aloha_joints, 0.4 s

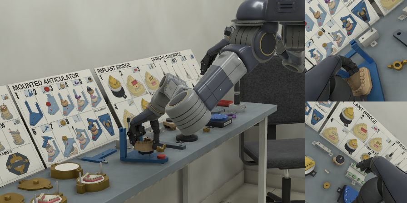R joints 69 68 -64 128 58 -98 42, 410 -247 238, 0 0 -100, 100 0 0, 96, tips 15 -12 123, 21 106 124, 4 106 125, -13 107 122, -28 104 102. L joints 67 57 -104 113 25 -68 55, 459 200 53, 0 0 -100, -100 -1 0, 53, tips 15 -14 124, 24 -81 125, 7 -82 125, -10 -42 56, -22 -42 51. Torso joints 580. Base. Camera -436 1566 521, 52 -83 -19, -85 -53 -2
[1.176, 0.998, -1.816, 1.971, 0.436, -1.185, 0.966, 0.55, 0.015, -0.014, 0.124, 0.024, -0.081, 0.125, 0.007, -0.082, 0.125, -0.010, -0.042, 0.056, -0.022, -0.042, 0.051, 1.212, 1.185, -1.119, 2.241, 1.014, -1.707, 0.738, 1.00, 0.015, -0.012, 0.123, 0.021, 0.106, 0.124, 0.004, 0.106, 0.125, -0.013, 0.107, 0.122, -0.028, 0.104, 0.102, 0.580, 0.000, 0.000, 0.000]

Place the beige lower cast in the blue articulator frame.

[1.190, 0.976, -1.848, 1.950, 0.404, -1.157, 0.966, 0.39, 0.017, -0.033, 0.121, 0.023, -0.071, 0.124, 0.006, -0.072, 0.123, -0.011, -0.042, 0.056, -0.021, -0.042, 0.051, 1.212, 1.185, -1.119, 2.242, 1.013, -1.707, 0.738, 1.00, 0.015, -0.012, 0.123, 0.021, 0.106, 0.124, 0.004, 0.106, 0.125, -0.013, 0.107, 0.122, -0.028, 0.104, 0.102, 0.581, 0.000, 0.000, 0.000]
